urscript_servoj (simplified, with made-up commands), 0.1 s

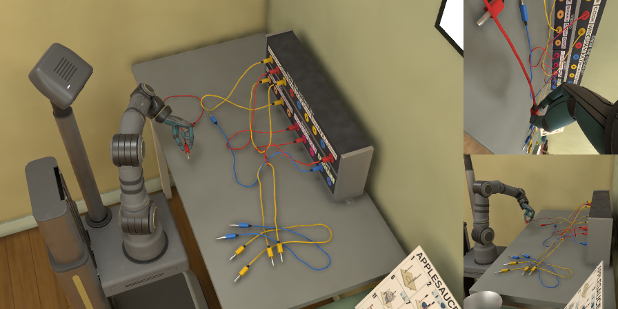R joints -66 3 3 110 -47 100 66, 272 187 92, -8 -71 -69, 99 -11 0, 3, tips 13 29 104, 13 50 105, 6 38 53. Torso joints 390. Base. Camera 4 -1067 1580, 20 61 -77, 94 -34 -2
servoj([-1.1542, 0.0547, 0.0595, 1.9153, -0.8256, 1.7385, 1.1519])
rq_move(246)
set_thumb([0.013, 0.029, 0.104])
set_index([0.013, 0.050, 0.105])
set_middle([0.006, 0.038, 0.053])
set_torso([0.390])
set_base([0.000, 0.000, 0.0000])

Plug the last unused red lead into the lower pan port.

servoj([-1.1546, 0.0574, 0.0598, 1.9128, -0.8257, 1.7396, 1.1522])
rq_move(255)
set_thumb([0.014, 0.042, 0.100])
set_index([0.015, 0.037, 0.100])
set_base([0.000, -0.027, 0.0000])
